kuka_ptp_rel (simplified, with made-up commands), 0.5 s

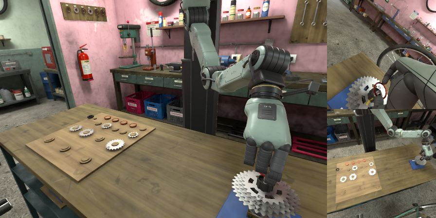R joints -28 45 69 -19 -81 28, 773 311 157, 1 0 -100, 100 -6 1, 20, tips 23 29 129, 23 83 130, 8 53 81, -14 50 72. Torso joints 645. Base. Camera 1150 226 450, -86 -36 -37, -36 93 -5

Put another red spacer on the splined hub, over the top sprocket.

PTP_REL {A1 0.12, A2 0.87, A3 -2.20, A4 -0.03, A5 -0.04, A6 -0.19}
GRIP(5.2)
